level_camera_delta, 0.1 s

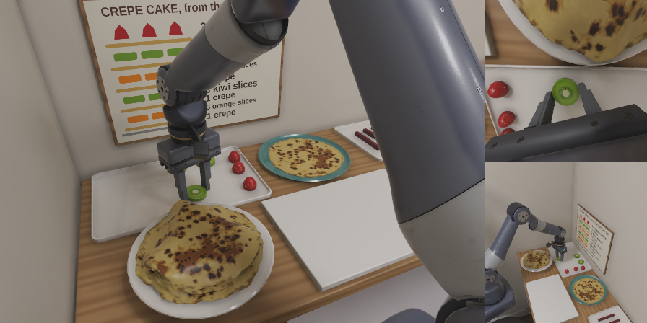R -101 394 518, 1 100 0, -76 0 -64, 43. Base. Camera 437, 0 53 85, 100 1 0

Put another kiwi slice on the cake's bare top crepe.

R500484500500500500499 B500500500
